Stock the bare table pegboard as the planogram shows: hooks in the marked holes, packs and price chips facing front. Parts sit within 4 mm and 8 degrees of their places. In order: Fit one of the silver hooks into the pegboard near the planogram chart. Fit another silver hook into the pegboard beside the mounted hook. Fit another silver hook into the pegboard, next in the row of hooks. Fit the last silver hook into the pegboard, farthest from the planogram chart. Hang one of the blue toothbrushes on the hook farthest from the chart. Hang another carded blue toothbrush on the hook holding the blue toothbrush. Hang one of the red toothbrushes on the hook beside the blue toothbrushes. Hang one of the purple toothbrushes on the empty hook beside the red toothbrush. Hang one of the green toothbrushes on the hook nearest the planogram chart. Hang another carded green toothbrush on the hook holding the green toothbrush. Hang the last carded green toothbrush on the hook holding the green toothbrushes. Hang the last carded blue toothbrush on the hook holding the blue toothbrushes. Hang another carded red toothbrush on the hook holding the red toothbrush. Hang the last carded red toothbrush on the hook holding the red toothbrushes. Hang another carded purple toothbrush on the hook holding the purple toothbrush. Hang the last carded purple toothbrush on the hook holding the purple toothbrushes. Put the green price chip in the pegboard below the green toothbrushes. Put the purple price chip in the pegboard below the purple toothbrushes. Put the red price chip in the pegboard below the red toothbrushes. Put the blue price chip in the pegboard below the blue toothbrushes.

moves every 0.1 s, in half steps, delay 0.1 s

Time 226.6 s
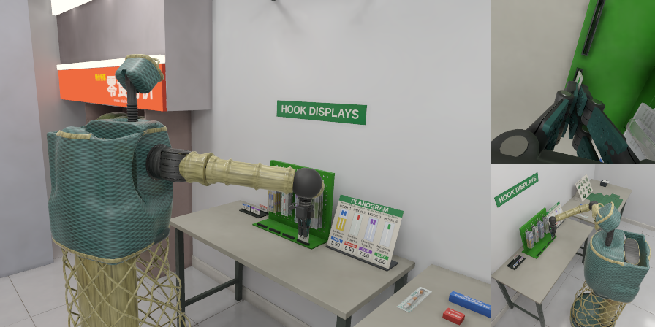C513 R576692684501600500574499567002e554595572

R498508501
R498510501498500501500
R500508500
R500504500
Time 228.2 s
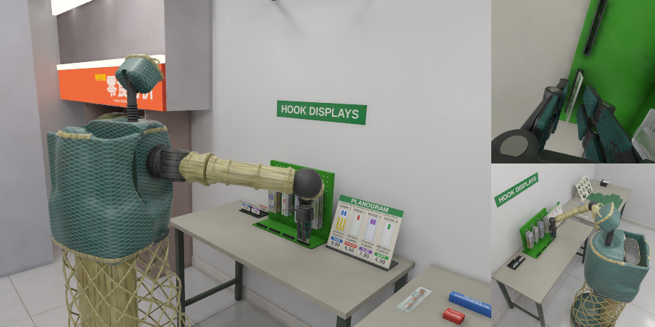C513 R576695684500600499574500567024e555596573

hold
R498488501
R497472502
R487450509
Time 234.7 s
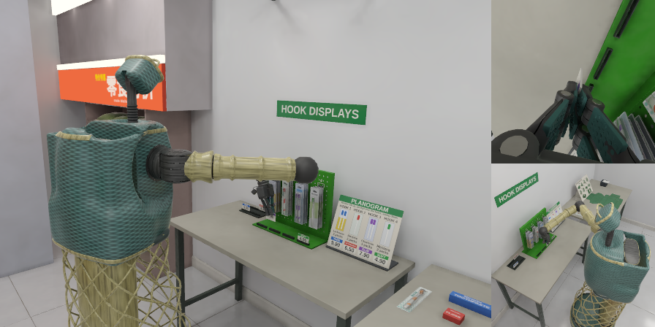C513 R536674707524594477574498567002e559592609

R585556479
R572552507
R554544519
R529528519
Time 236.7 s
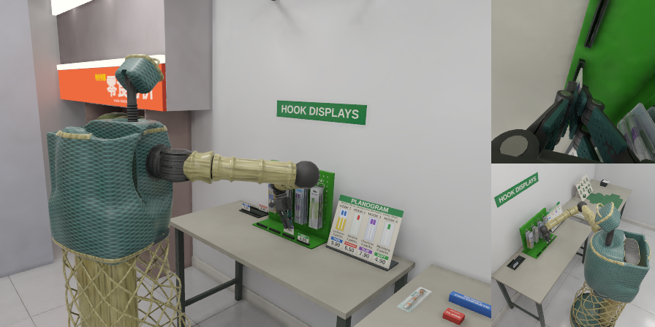C513 R558689703524594476575498567002e559595605

R500508500498498501500
R500508500
R498508501e499508503
R498510501e499508503
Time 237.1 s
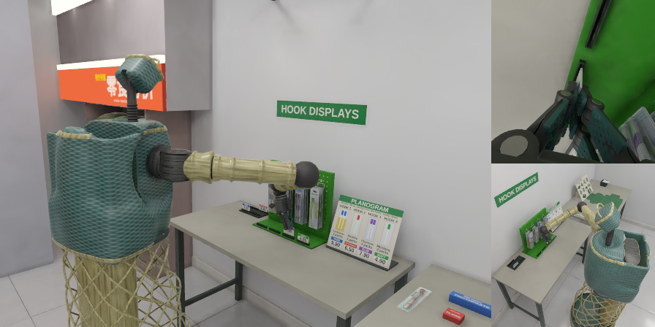C513 R558691703524594475574499567002e559596605

R498510501e499508503
R498508501
R498508501
R500508500498500501500
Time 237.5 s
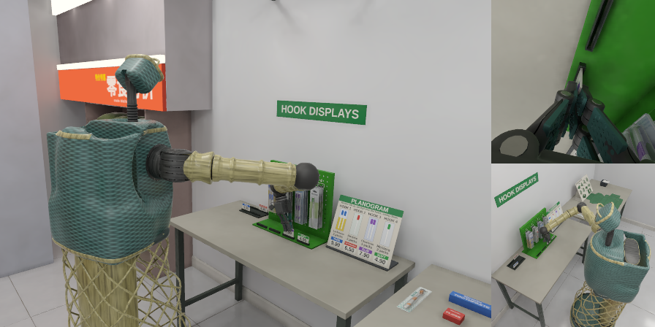C513 R558693703524594475574499567002e559597605

R500506500
R500504500
hold
hold
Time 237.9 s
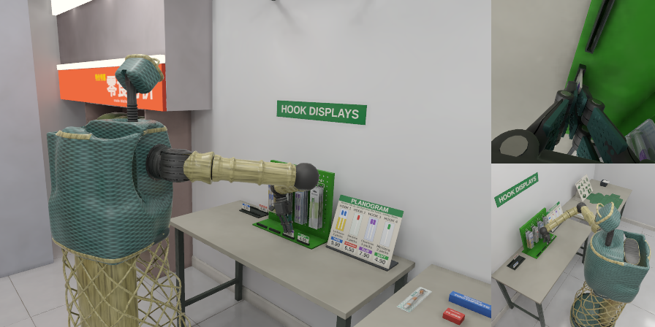C513 R558695703523594475574500567002e559598606

hold
hold
R498500501500500500518
hold
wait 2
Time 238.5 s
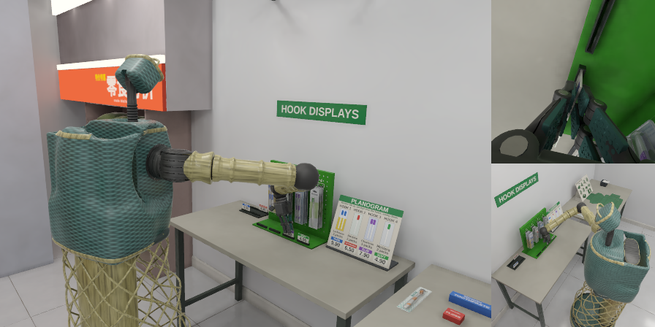C513 R558695703523594475574500567016e559598606

R498498501
hold
hold
R498488501
R496474498
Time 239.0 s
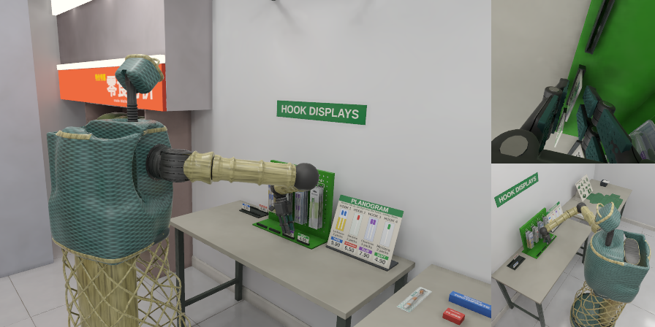C513 R558695703523594475574500567024e559598606

R490454492
R478442486
R454444475499500498500
R430452468e498494472
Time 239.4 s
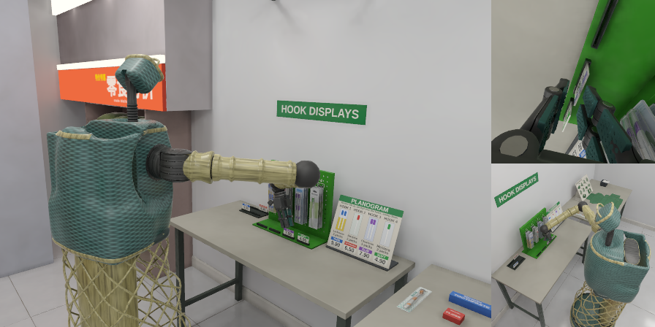C513 R555685701524594475574499567024e559594603

R409462477
R398470492497502499506
R399474522
R406476554
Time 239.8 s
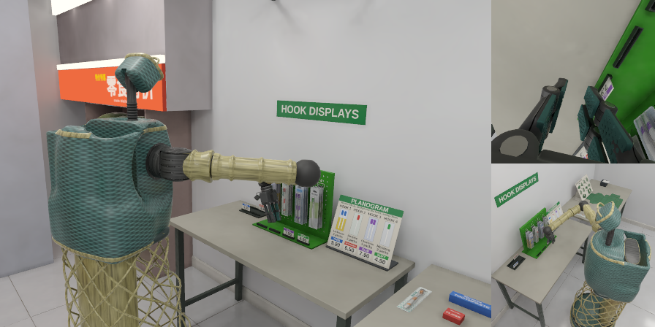C513 R535676697525593474574499567030e559593601

R419480581497500499500e497500613
R435484597496500498500e489506628
R449490607e484504624
R459494612e478504618
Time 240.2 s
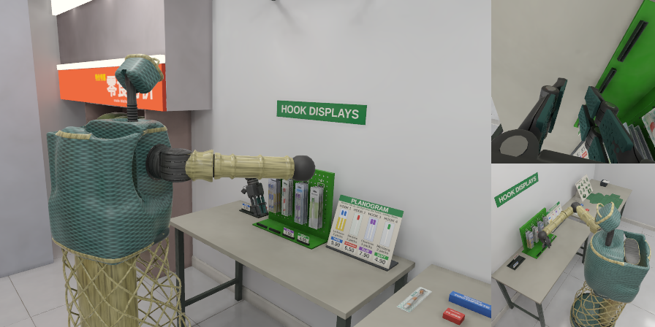C513 R520672715526593472574499567030e558593623

R471496614500500500500e472506616
R477500617499500498500e466506614
R484504619499500498500e461504613
R494506620499500498500e458504606
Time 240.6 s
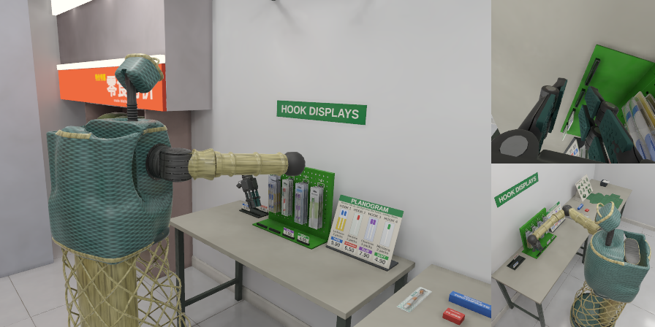C513 R514672741526592471575500567030e552594649

R503506619e455506598
R509510617e452508593
R517516614501498497500e448512588
R524518614e442516590
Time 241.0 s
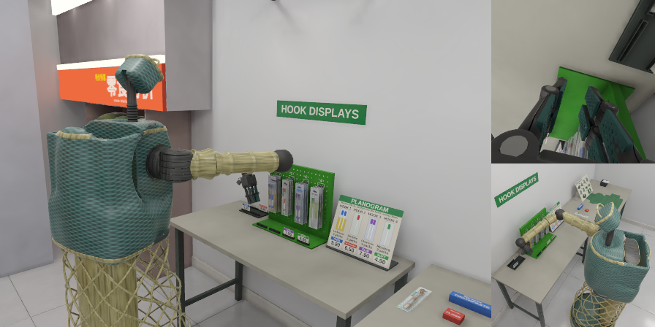C513 R514674767526592470575501566030e542595672

R533524610501500497500e438518587
R543526606501500497500e435518580
R552530595
R556528583501498497500
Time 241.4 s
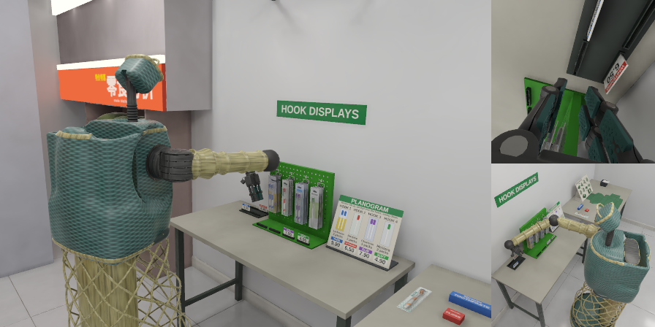C513 R522679791527591468575501566030e528599691

R545524556
R529516536502498496500
R517508515
R507502503
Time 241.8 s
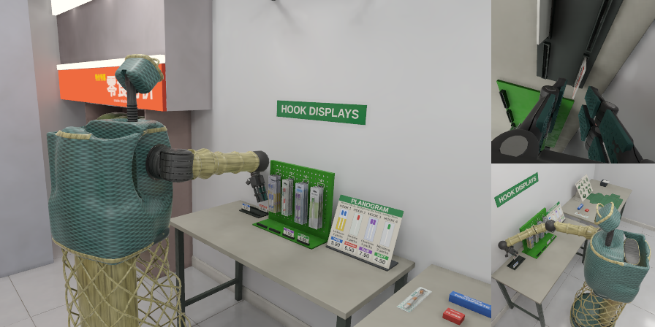C513 R529684802528591468575501566030e516603703

hold
hold
hold
hold
R503500498
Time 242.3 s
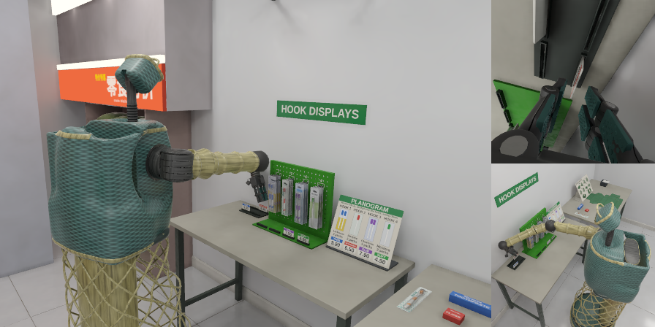C513 R530684802528591469574500567030e516603703

hold
hold
R500500500
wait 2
R500514500
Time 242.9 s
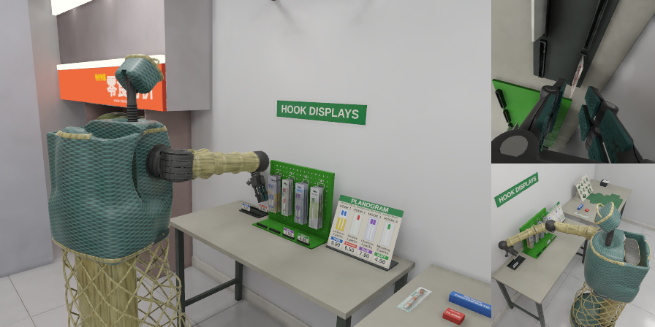C513 R530684802528591469574500567030e516603703

R500528500
R498542501
R498546501500498500484
R498538501
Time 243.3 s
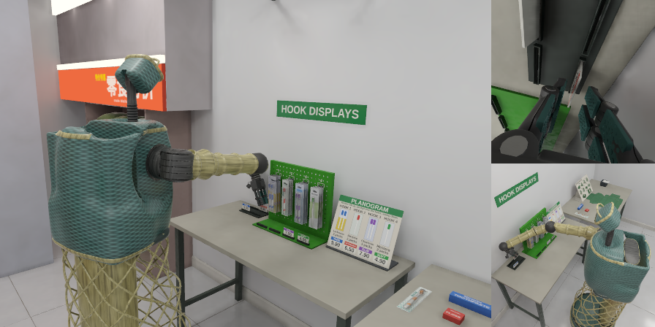C513 R530691802528591469574500567030e515606704

R500522500
R500508500
R498502501
R498500501
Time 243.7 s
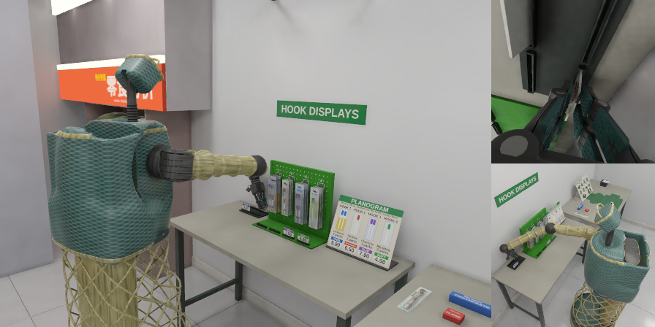C513 R530695802529591469574500567014e513609705

R500500500500500500486
hold
hold
hold
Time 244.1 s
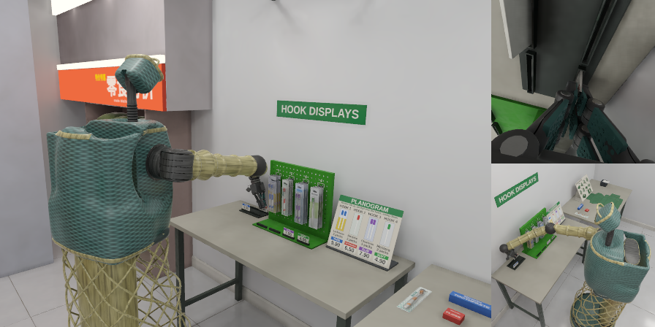C513 R530695802529591469574500567002e513609705

hold
hold
R501498497
hold
R500490500
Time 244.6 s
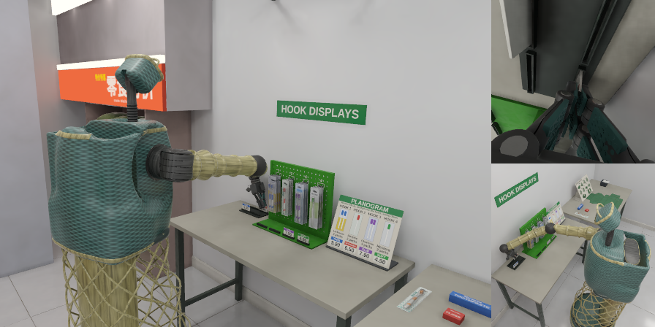C513 R530695802529591469574500567002e513609705

R496478498
R487460485
R478446467
R465448437e565470439
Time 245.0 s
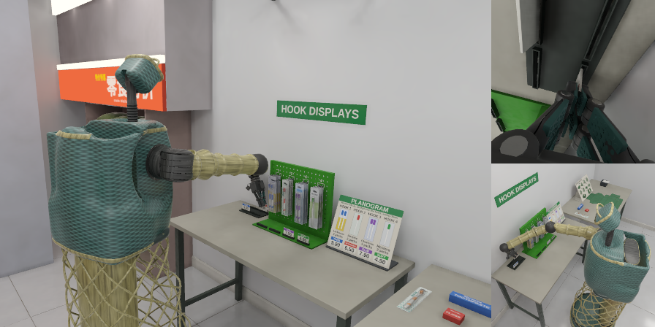C513 R529691801529591469574500567002e516606703

R454456410e573476426
R456468392498502501500e574478416
R464474382e571480409
R473482374498502501500e568488404
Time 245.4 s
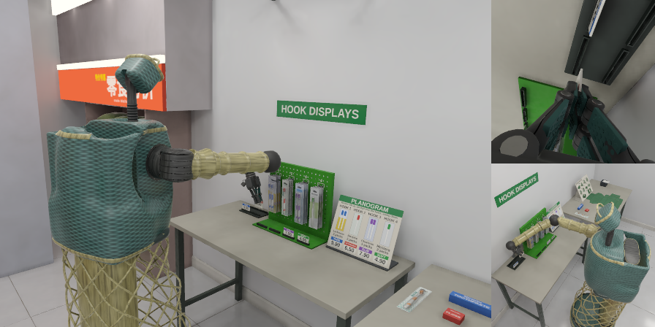C513 R521681783530591470574498568002e531599687

R482484372
R491492371
R499496370
R507502370e547496394
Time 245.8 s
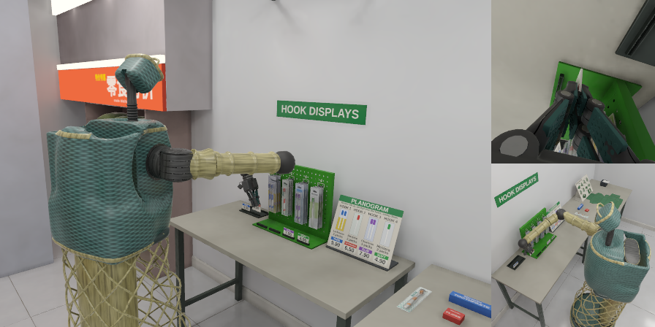C513 R517678752530591470574498567002e548595660

R515506372497502499500e542502390
R531512381e536500389
R547518394e530498391
R567528428e520506414
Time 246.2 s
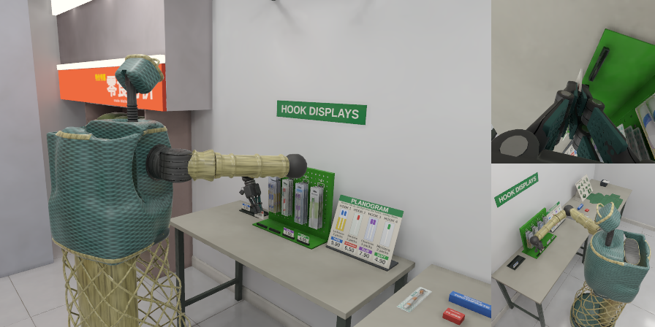C513 R522680725530590470574498567002e556595636

R582534464
R577536499
R559532520502500499500
R533522521
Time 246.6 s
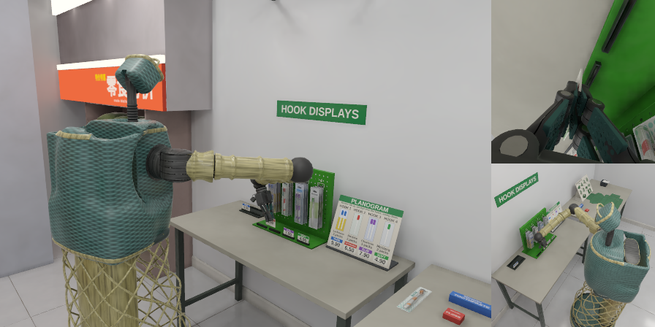C513 R537686719529590469575499567002e557596629

R515512512
R503504505
hold
R497500502
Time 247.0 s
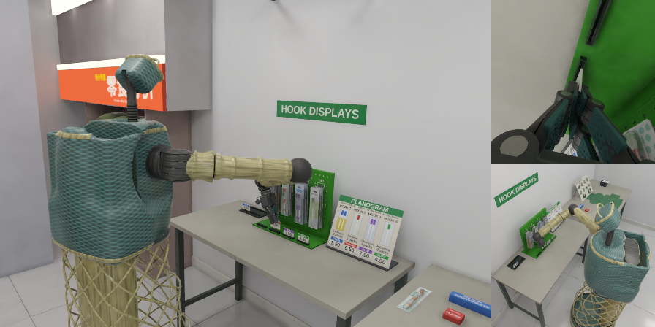C513 R542690722530590469575498567002e557597631

hold
hold
R498498501
R497498502
R497496502
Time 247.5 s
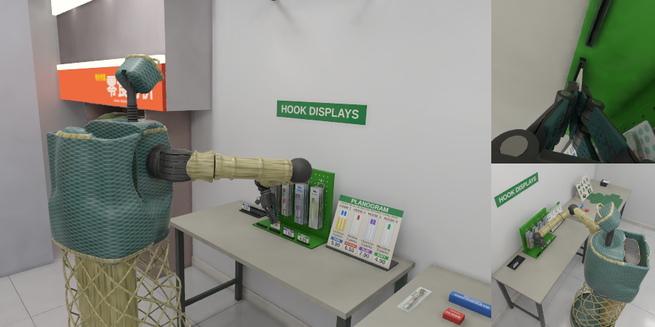C513 R541690722530591470574498567002e557597631

hold
hold
hold
R500502500
R499504498
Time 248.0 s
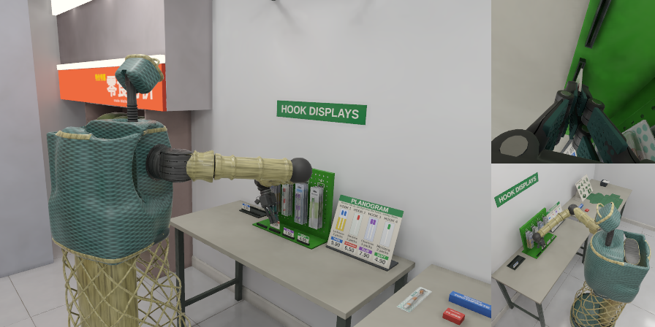C513 R541689722530591470574498567002e557597631

R499506498
R500508500498500501500
R498510501
R498510501
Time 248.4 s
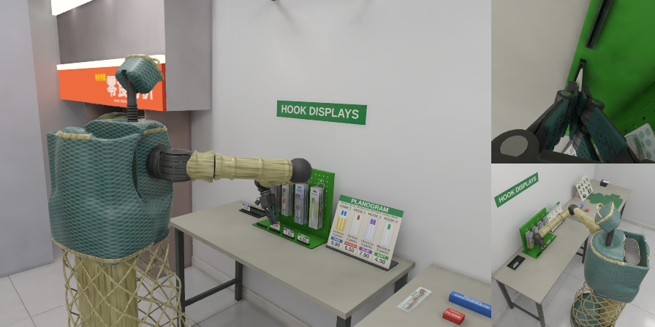C513 R541691722529590469574499567002e557598632

R500508500
R500508500
R500510500
R500510500498498501500
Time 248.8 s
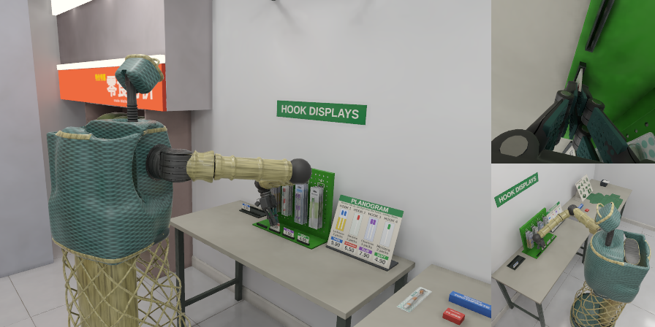C513 R541693722529590469574499567002e557599633

R499508498
R499506498
R500504500
R500502500
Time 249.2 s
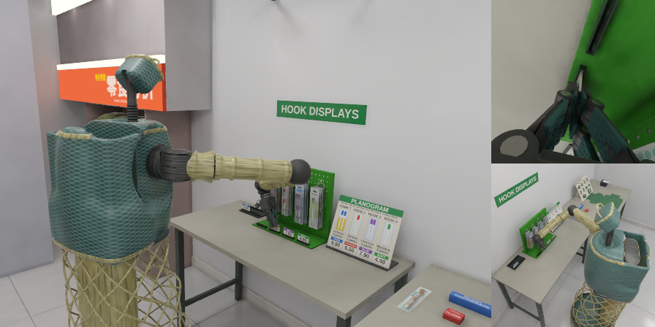C513 R541695722529590469574500567002e556599633

hold
hold
R499500498499500498518
hold
hold
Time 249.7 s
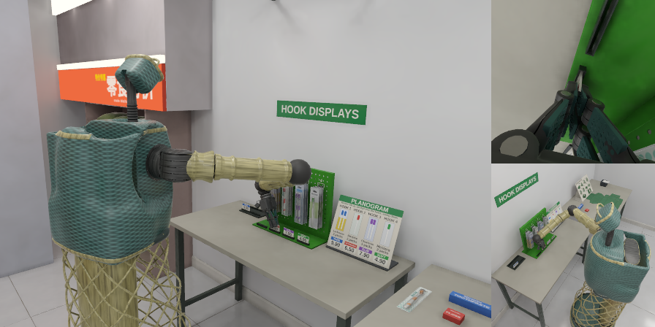C513 R541695722529590468574500567014e556599633

hold
R498498504
Re499510498
R498500501
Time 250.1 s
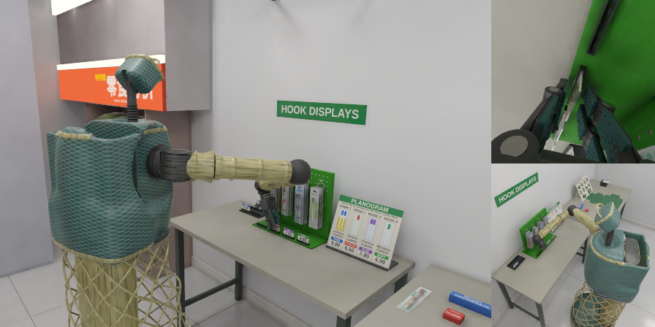C513 R541695722529590468574500567024e556599633

hold
hold
hold
hold
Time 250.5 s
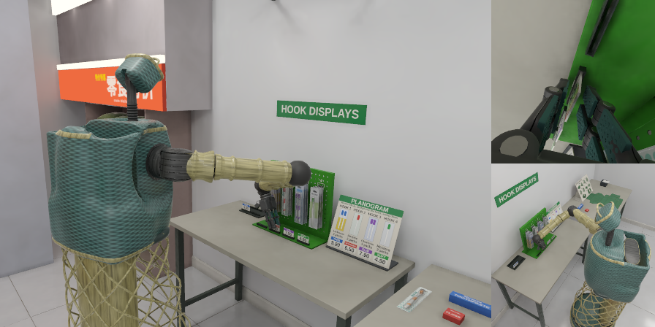C513 R541696722529590468574500567024e556601633

hold
hold
R499498498
hold
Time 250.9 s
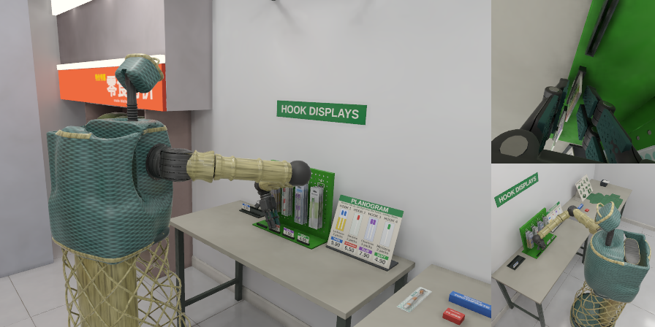C513 R541696722529590468574500567024e556601633

R500496500
R500486500
R497472499
R491452497501500502500
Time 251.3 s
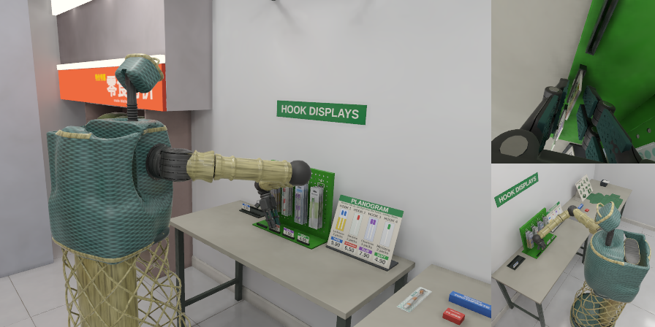C513 R541694722529590468574500567024e556600632

R477438498502500503500
R456436506505500504500
R436444524506500506506
R426458547508502509500e492494539
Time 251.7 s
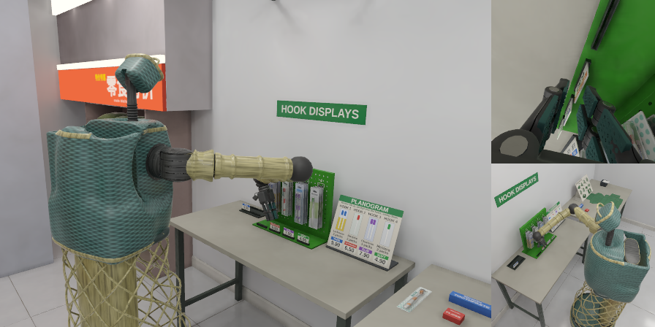C513 R536682722528591470574500568024e557595630

R424472570509502511500e487506557
R435482590509500511500
R443488601511500509500
R448494605511500509500
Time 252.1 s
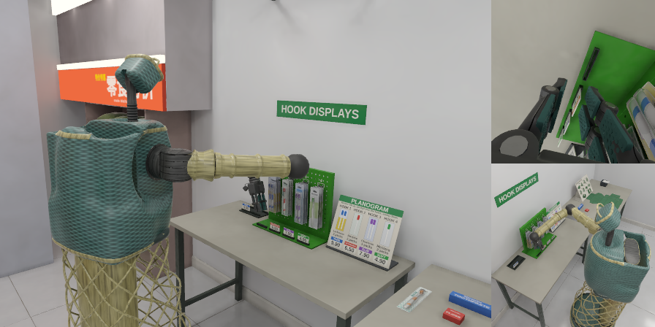C513 R520675739520595478574500567030e553594646

R453498609511498509500e470514581
R458500610512498511500e468520577
R462506612512500511500e465516577
R466508614513500508500e460518577
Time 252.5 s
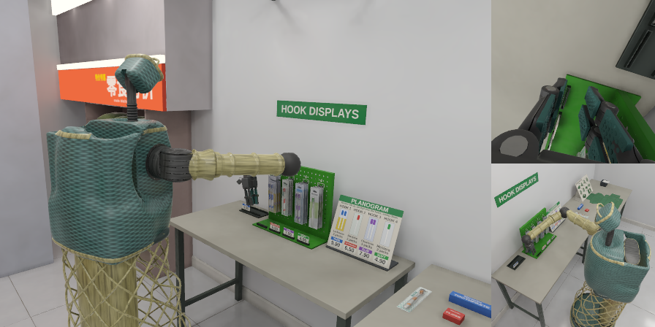C513 R511675760514598484574500568030e548597660

R469512615513500508500e456522578
R475518613513500508500e454524575
R484528609513500508500e454528567
R496536602513498508500
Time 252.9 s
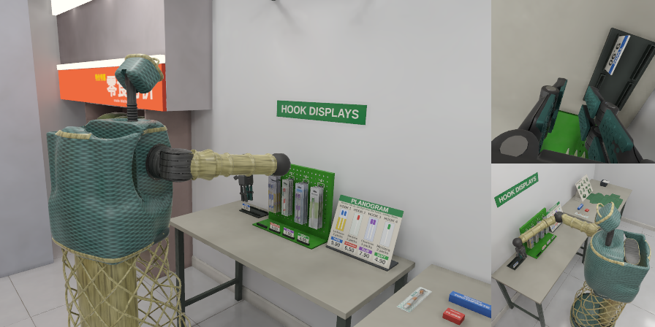C513 R504677785507599492574501567030e538601677

R504538584512498507500
R507532558509500506500
R508522533
R506512513
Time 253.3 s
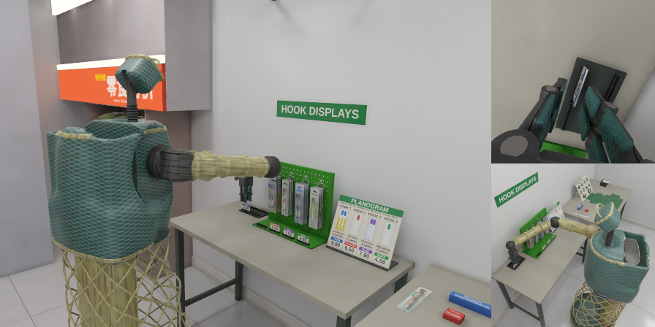C513 R504685804500600498574501567030e529607689

hold
hold
hold
hold
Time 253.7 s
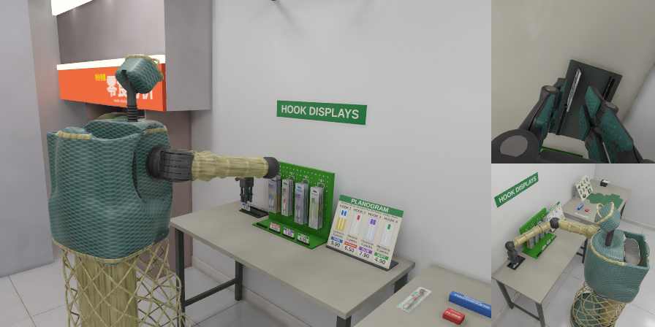C513 R504686805500600499574500568030e528607690

R503500498
hold
R502500499
hold
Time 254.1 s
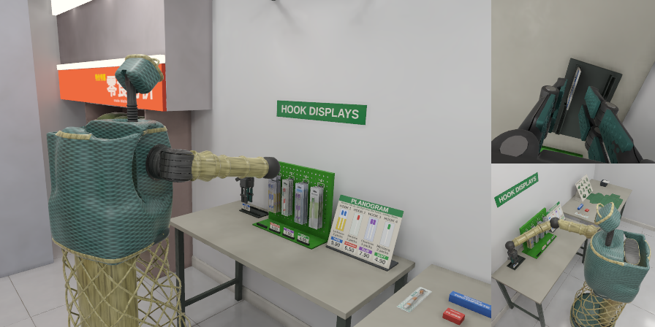C513 R505686804501600499574500568030e529607689

hold
R497510499
R497522499503500501484
R497532502
R498534501
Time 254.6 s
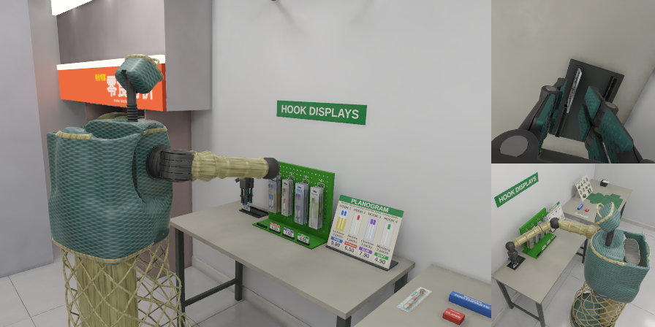C513 R504690804500600500574500568027e528610689

R498526501
R498516501
R498506501
R500502500
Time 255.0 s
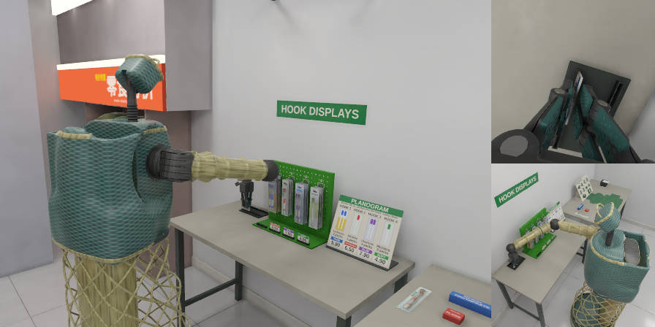C513 R504695805500600501574500568014e528611689

R500500500500500500486
hold
hold
hold
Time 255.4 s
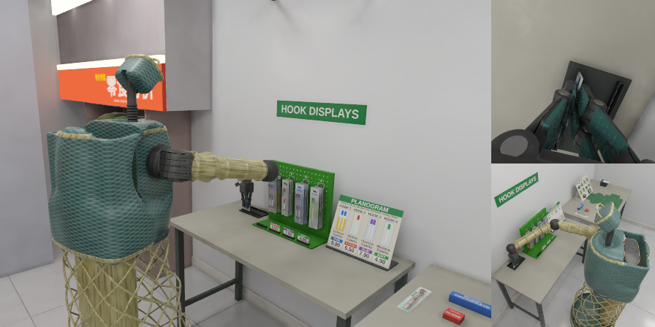C513 R504695805500600501574500568002e528612690

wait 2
R498490501
R501476497
R502456484e518484481
R505442468
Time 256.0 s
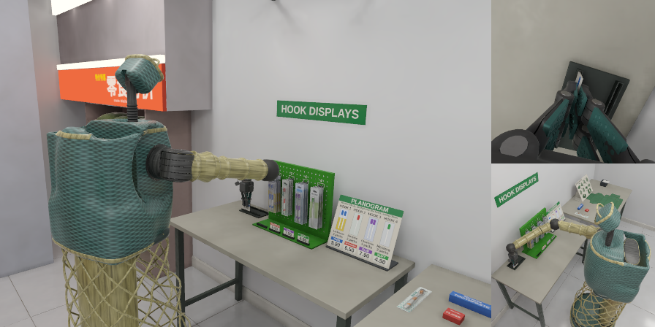C513 R504692804500600501574499568002e529609688

R510442440
R517452411
R523470391
R526484381498502501500e561488394
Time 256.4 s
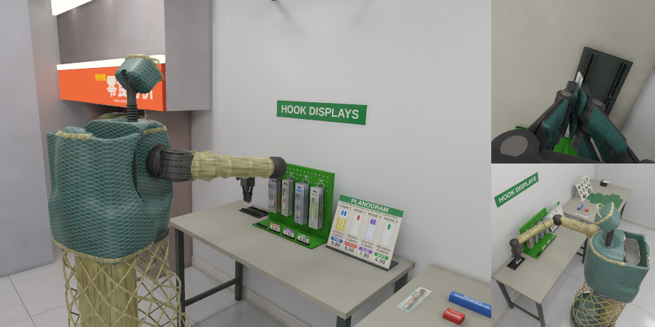C513 R506681792501600501574498568002e538604677

R526494377e554496391
R527500376497500499500e550496384
R530506376499500498500e542496387
R534512378e537494383
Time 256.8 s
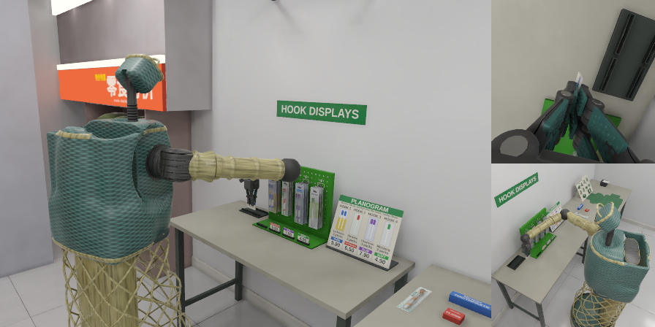C513 R512679766501600502574498567002e550602653

R539522387e528498392
R543530403e520502405
R541538436e510512436
R536540468e504512466
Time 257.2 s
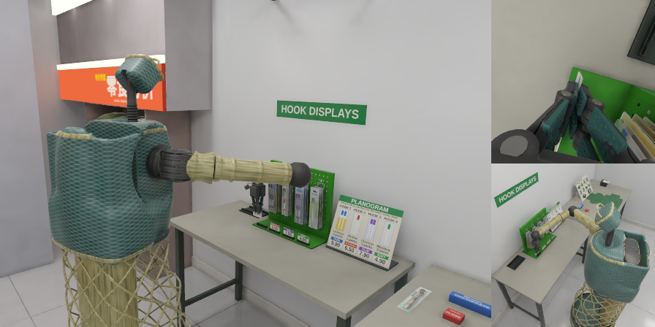C513 R520683742502600502574497567002e557602629

R524530493
R512516504
hold
hold
